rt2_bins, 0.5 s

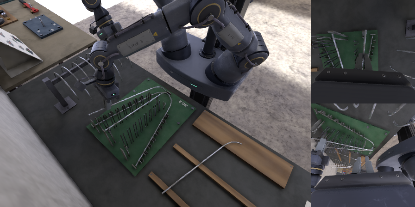R 367 -204 226, 0 62 -78, -92 -30 -24, 12. L 564 -105 141, 21 -1 -98, -16 -99 -2, 4. Base. Camera 720 299 684, -43 -40 -81, -66 75 -1

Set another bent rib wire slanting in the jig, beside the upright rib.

0 128 128 128 128 128 128 227 127 127 120 128 128 128 255 128 128 128
